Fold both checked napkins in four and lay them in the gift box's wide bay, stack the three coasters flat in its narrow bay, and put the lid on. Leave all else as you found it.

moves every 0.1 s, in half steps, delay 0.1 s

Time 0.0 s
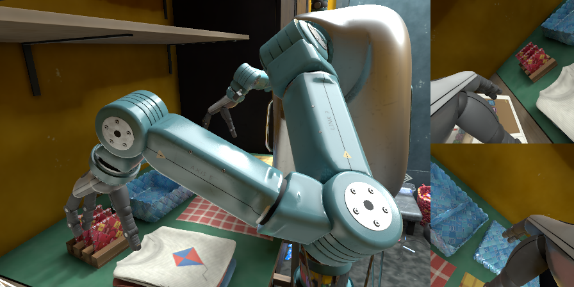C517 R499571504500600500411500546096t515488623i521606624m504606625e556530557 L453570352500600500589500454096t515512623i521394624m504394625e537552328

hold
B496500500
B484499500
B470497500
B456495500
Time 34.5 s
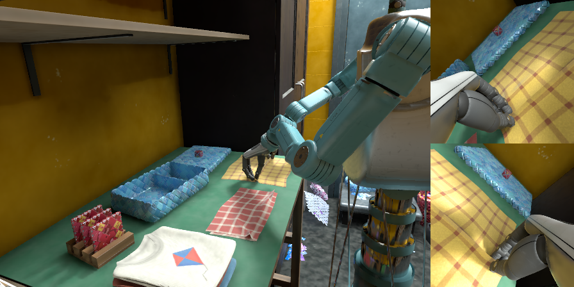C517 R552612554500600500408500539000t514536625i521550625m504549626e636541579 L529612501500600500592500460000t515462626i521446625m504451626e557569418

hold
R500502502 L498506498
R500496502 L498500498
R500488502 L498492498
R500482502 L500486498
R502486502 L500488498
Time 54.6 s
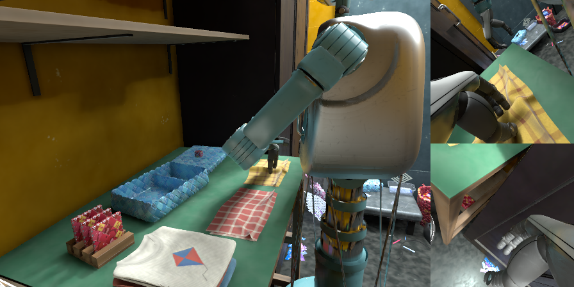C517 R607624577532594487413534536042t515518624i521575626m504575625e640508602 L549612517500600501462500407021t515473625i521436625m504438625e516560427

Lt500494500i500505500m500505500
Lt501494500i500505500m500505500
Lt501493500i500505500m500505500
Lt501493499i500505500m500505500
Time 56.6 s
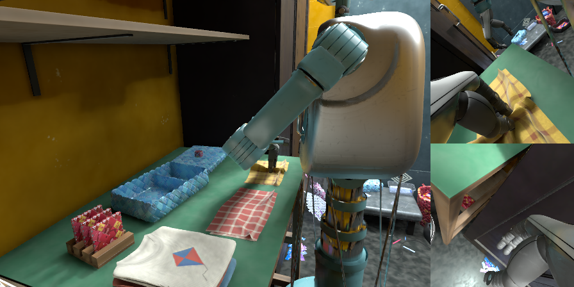C517 R607624577532594487413534536042t515518624i521575626m504575625e640508602 L549612517500600500462500408000t513466625i521453624m504451624e515560427

L500482498
L500486500m500503499
hold
hold
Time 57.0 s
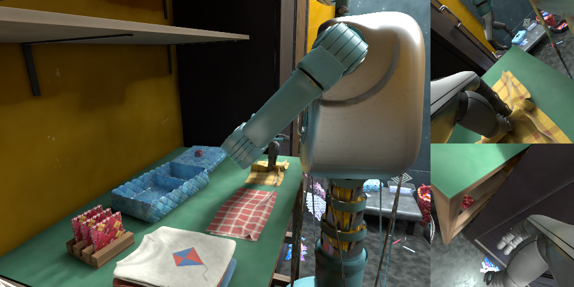C517 R607624577532594487413534536042t515518624i521575626m504575625e640508602 L549610517500600500462500407000t513466625i521453624m504453625e515559427

hold
L500474500504496498500
L500444498506492498500
L498416498508488498500
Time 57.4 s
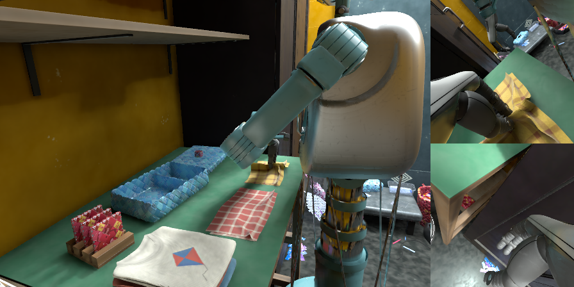C517 R607624577532594487413534536042t515518624i521575626m504575625e640508602 L549604517501600503465503406000t513466625i521453624m504453625e514558426

L500402498508486496500
L500426498506490496500
L498468500
hold
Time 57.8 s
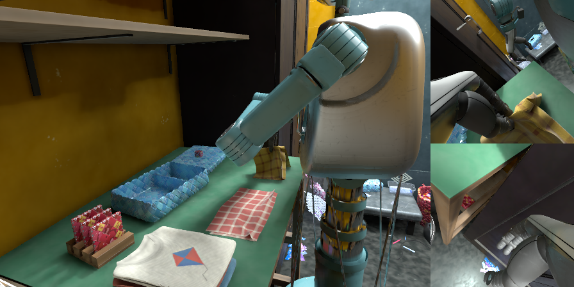C517 R607624577532594487413534536042t515518624i521575626m504575625e640508602 L549589517502600507471508404000t513466625i521453624m504453625e512556425

hold
hold
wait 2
L482498492502494500500
L460496483502486502500
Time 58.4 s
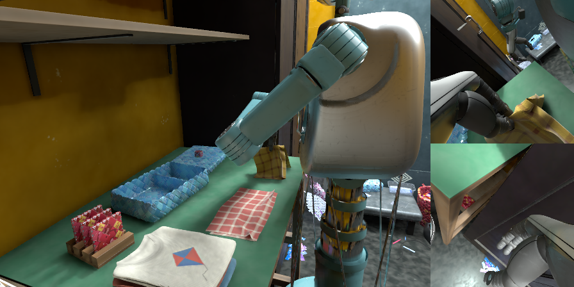C517 R607624577532594487413534536042t515518624i521575626m504575625e640508602 L548589517502600507472508404000t513466625i521453624m504453625e511556424

L442496477502480502500
L432496473502478500500
L424494471502476500500
L424494471502476502500
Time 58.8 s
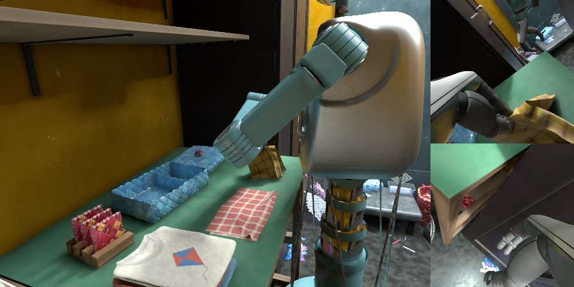C517 R607624577532594487413534536042t515518624i521575626m504575625e640508602 L535588512500600509486509401000t513466625i521453624m504453625e510554414

L424494471504474502500
L424494471504474502500
L424496471502474500500
L424496471502476500500
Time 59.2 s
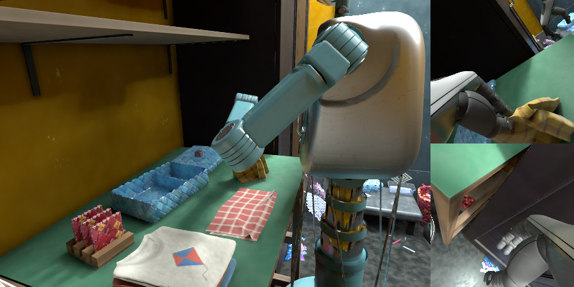C517 R607624577532594487413534536042t515518624i521575626m504575625e640508602 L519587505498599511504511401000t513466625i521453624m504453625e510551404

L422494471502476502500e495478462
L422494471502474502500
L424494471502474502500
L424496471502476502500
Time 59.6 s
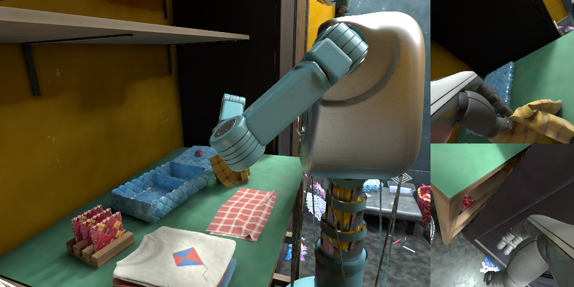C517 R607624577532594487413534536042t515518624i521575626m504575625e640508602 L503586499495599512522513403000t513466625i521453624m504453625e509547397

L424494471502476502500
L424494471504474502500
L424494471504474502500
L424496469502474502500
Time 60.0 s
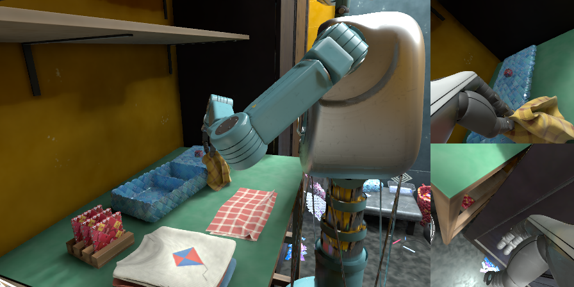C517 R607624577532594487413534536042t515518624i521575626m504575625e640508602 L487585493492599513539515409000t513466625i521453624m504453625e510545392

L424494471502474502500
L424494471502476502500
L424494471502476500500
L424494471504476500500
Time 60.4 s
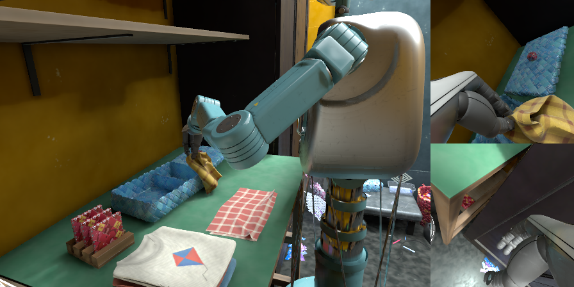C517 R607624577532594487413534536042t515518624i521575626m504575625e640508602 L471584486489599513555517418000t513466625i521453624m504453625e509543390

L424494471504474502500
L424494471502474502500
L426494473502474502500
L424494473502474502500
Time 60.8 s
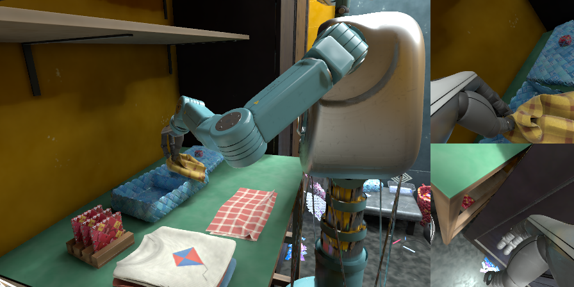C517 R607624577532594487413534536042t515518624i521575626m504575625e640508602 L455582480486598513569519430000t513466625i521453624m504453625e509543391

L424494473502476502500
L426496471502476502500e488490514
L434506469502476502500
L446518471502480502500
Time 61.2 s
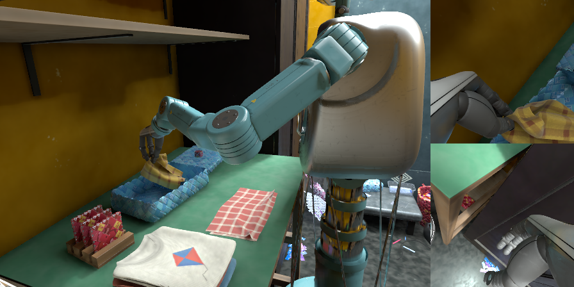C517 R607624577532594487413534536042t515518624i521575626m504575625e640508602 L439582474483598511580520444000t513466625i521453624m504453625e506541394

L482536474504488504500
L518550476506494510500
L542554473508498514500
L548552471510500518500
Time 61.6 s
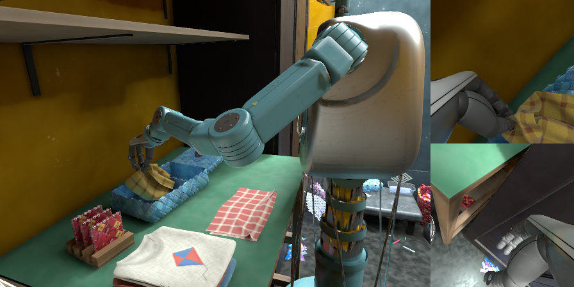C517 R607624577532594487413534536042t515518624i521575626m504575625e640508602 L437590468478597513584526452000t513466625i521453624m504453625e512547390

L548548471512500520500
L548544475512500520500
L542538477510500518500
L536534481510500516500
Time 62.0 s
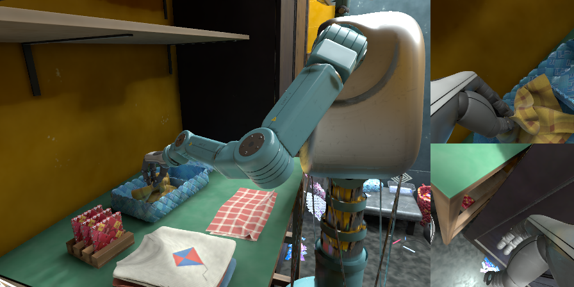C517 R607624577532594487413534536042t515518624i521575626m504575625e640508602 L447599463465591521579541454000t513466625i521453624m504453625e526555382

L520522488506500510500
L508508494502500504500
L500500500
hold
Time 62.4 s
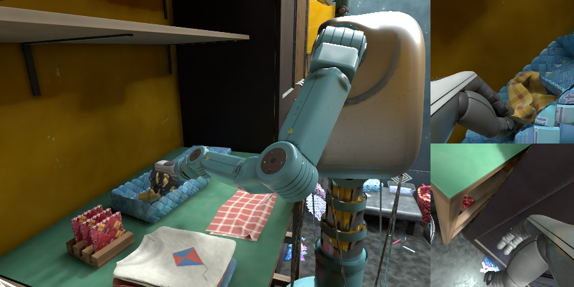C517 R607624577532594487413534536042t515518624i521575626m504575625e640508602 L450602461459588524576547456000t513466625i521453625m504453625e531558381

hold
hold
L506500496
L512496492t503491498i500499500m500497500
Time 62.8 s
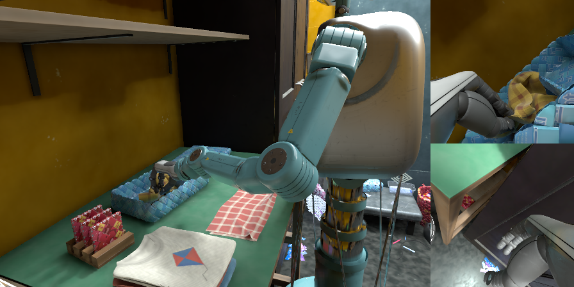C517 R607624577532594487413534536042t515518624i521575626m504575625e640508602 L450602461459588524576547456000t513466625i521453625m504453625e532558381

L512482492498500496500t503504499i501485502m500484501
L508462494496500492500t502514500i500476502m500477501
L500442496492500486500t501518500i500474500m500481500
L490438498486500478500m500485500
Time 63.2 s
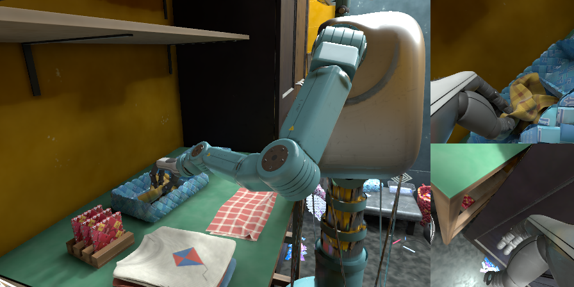C517 R607624577532594487413534536042t515518624i521575626m504575625e640508602 L453597459463590522578543455021t515472625i521437627m504436626e528552377

L466462506478500466500t500506500i500492499
L446496515473500456500m500495500
L450532519477502460500
L468558516484502470500
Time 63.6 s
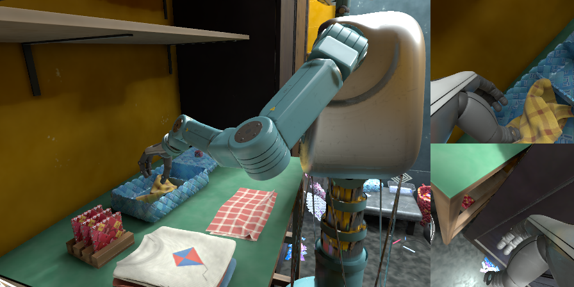C517 R607624577532594487413534536042t515518624i521575626m504575625e640508602 L445592460487599507586515450042t515482625i521425625m504425626e512544386

L486568506490500482500
L494560502494500490500
L498554500
L500546500
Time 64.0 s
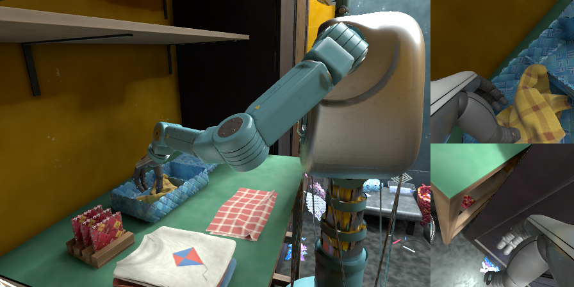C517 R607624577532594487413534536042t515518624i521575626m504575625e640508602 L443606461500600501586500449043t515482625i521425625m504425625e510547394

L500528500
hold
hold
hold
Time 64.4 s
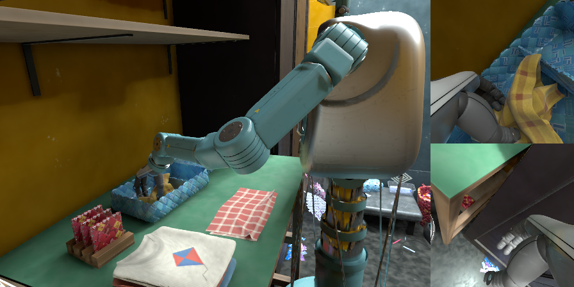C517 R607624577532594487413534536042t515518624i521575626m504575625e640508602 L443610462500600501586500449043t515482625i521425625m504425625e511549395

hold
hold
L502476500
L506454502t501499499e492480484
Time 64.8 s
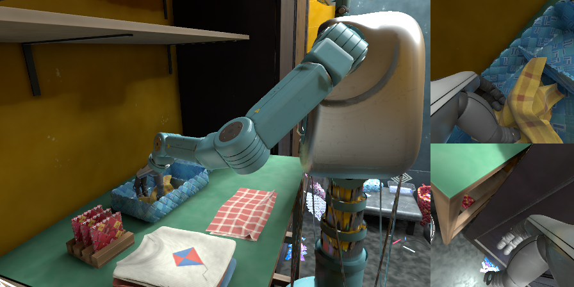C517 R607624577532594487413534536042t515518624i521575626m504575625e640508602 L443610461500600501586500449043t515482625i521425625m504425625e511548394

L518452518e492484490
L533466536e496496504
L539486549t500501500
L535506544
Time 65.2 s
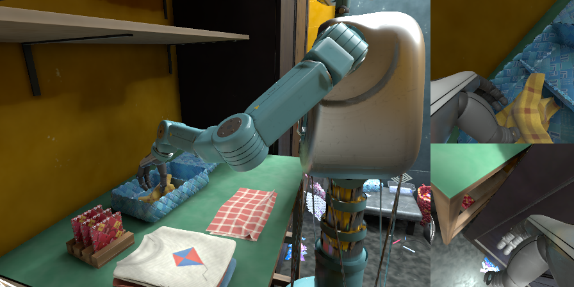C517 R607623577532594487413534536042t515518624i521575626m504575625e640508602 L448601467499600501586501449042t515481624i521425625m504425625e510547394

L524526530
L512536514
L504542504
L500540500
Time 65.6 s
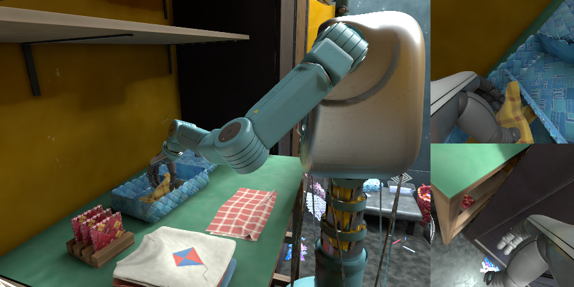C517 R607624577532594487413534536042t515518624i521575626m504575625e640508602 L452607472500600501586500449042t515482624i521425625m504425625e512551398

L500524500
hold
hold
Lt500500501
hold
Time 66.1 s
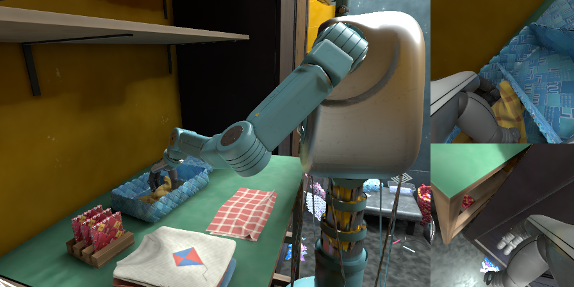C517 R607624577532594487413534536042t515518624i521575626m504575625e640508602 L452611472500600501586500449042t515482625i521425625m504425625e512552398

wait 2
L500476500
L500448500
L498418502
L500404500500502500500
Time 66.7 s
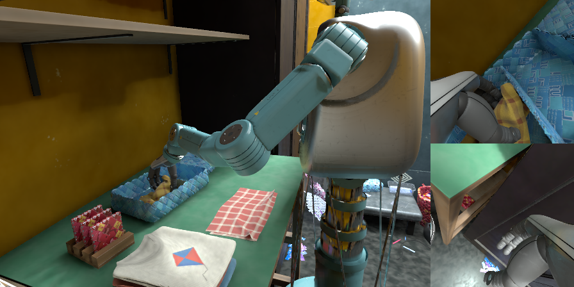C517 R607624577532594487413534536042t515518624i521575626m504575625e640508602 L452604472500600501586500449043t515482625i521425625m504425625e511549396

L518414492500512500500
L540438483500524500500e497464450
L566476471500540500500
L587506463500552498500
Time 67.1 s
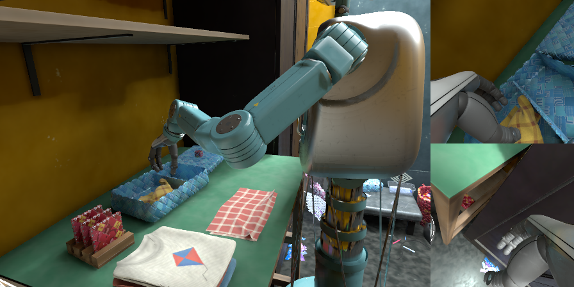C517 R607624577532594487413534536042t515518624i521575626m504575625e640508602 L458588470499600501580501439043t515482625i521424625m504425625e510542387

L599524459500558498500
L599526459500560500500
L599528459500560500500
L599528459500560498500
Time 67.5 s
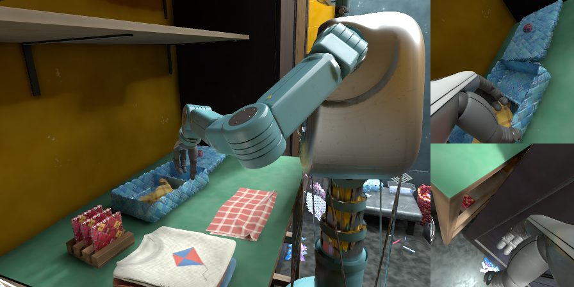C517 R607624577532594487413534536042t515518624i521575626m504575625e640508602 L478592462499600501548501412043t515482625i521424625m504425625e518536372

L599526457500560498500
L599526457500558498500
L599528459500558498500
L597528461500558498500
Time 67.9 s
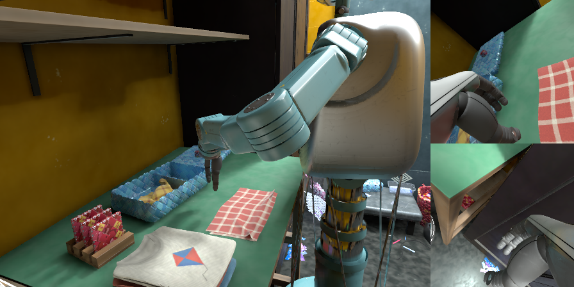C517 R607624577532594487413534536042t515518624i521575626m504575625e640508602 L499597453499600501507501400043t515482625i521424625m504425625e524529363

L593526461500556498500
L585524463500552498500
L566518471500542500500
L546512481500528500500
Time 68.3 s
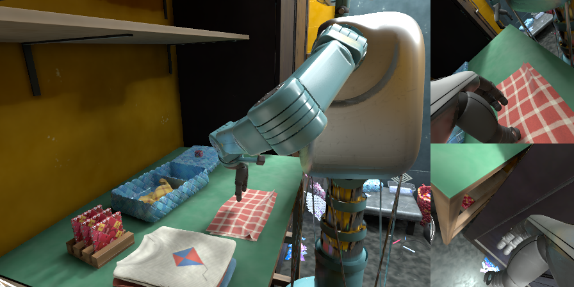C517 R607624577532594487413534536042t515518624i521575626m504575625e640508602 L517602445500600501469501405043t515482625i521424625m504425625e527526360

L524506490500514498500
hold
hold
hold
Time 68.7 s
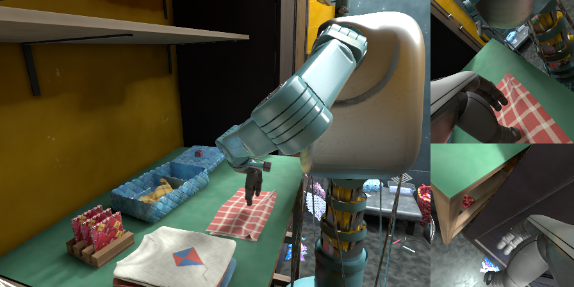C517 R607624577532594487413534536042t515518624i521575626m504575625e640508602 L522603444500600501460501408043t515482625i521424625m504425625e527526360

L490476506496488500500
L480452512492474498500
L466432516490462496500
L452426515488454496500
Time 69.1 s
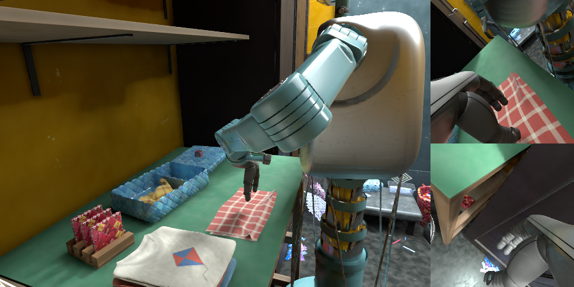C517 R607624577532594487413534536042t515518624i521575626m504575625e640508602 L519597445501600498472498404043t515482625i521424625m504425625e527523359

L430442511486450496500
L410466507484448496500
L398486505486448494500
L394498501486450496500e470516530
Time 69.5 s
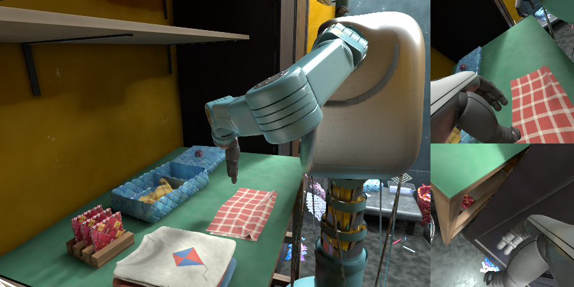C517 R607624577532594487413534536042t515518624i521575626m504575625e640508602 L503586447507599489508488401043t515482625i521424625m504425625e522524363

L392502499486452496500
L392502499486452496500
L392502499486452498500
L394502499486452498500
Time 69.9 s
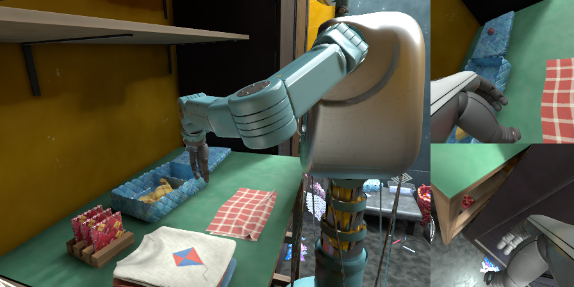C517 R607624577532594487413534536042t515518624i521575626m504575625e640508602 L481586446517597483541477412043t515482625i521424625m504425625e515528371

L394504497486450498500
L394504497486452498500
L398502497486454498500
L406502499488458498500
